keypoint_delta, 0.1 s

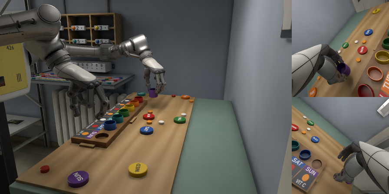R -163 213 574, 1 100 0, 98 -1 -22, 51, tips 13 17 134, 26 85 136, 7 84 135, -11 44 71. L 36 247 971, 0 100 0, -73 0 69, 35, tips 14 -24 134, 26 -76 136, 7 -75 135, -11 -46 61. Base. Camera 1208, 0 28 96, 100 0 0

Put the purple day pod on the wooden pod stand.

R486500454496500505502500493t500500500i500499500m500499500r500500501 L476501456510500488489500510t500489498i499506499m500506498r500500500 B500500500
